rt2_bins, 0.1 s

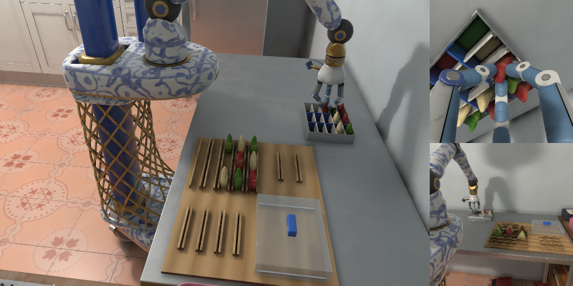R 615 15 55, 5 3 -100, 94 33 6, 15, tips 0 -16 147, 13 8 147, -13 8 147. Base. Camera 354 -1044 629, -10 80 -60, 99 13 2

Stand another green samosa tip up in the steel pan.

0 127 128 134 128 128 128 228 128 128 128 128 128 128 128 128 128 128 128 128
